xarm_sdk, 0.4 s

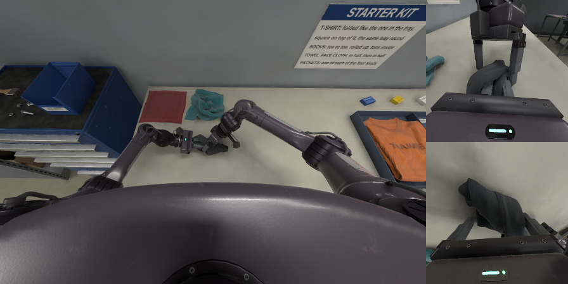R 450 5 43, -1 38 -92, -72 64 28, 110. L 438 41 53, 1 -94 -34, -100 0 -3, 16. Base. Head 0 63. Camera 119 1 714, 45 0 -89, 0 -100 0
right.set_servo_cartesian([449.8, 5.3, 43.0, 163.4, 15.5, -136.1])
right.set_gripper_position(850)
left.set_servo_cartesian([437.7, 41.0, 52.8, -175.3, -69.8, -94.5])
left.set_gripper_position(124)
base.move(0.0, 0.0, 0.0)
head.move(-0.1, 63.0)

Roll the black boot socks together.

right.set_servo_cartesian([452.6, 1.7, 32.1, 164.2, 15.2, -136.6])
right.set_gripper_position(848)
left.set_servo_cartesian([435.6, 53.0, 50.7, -175.8, -70.2, -94.2])
left.set_gripper_position(134)
base.move(0.0, -0.1, 0.0)
head.move(0.0, 63.0)
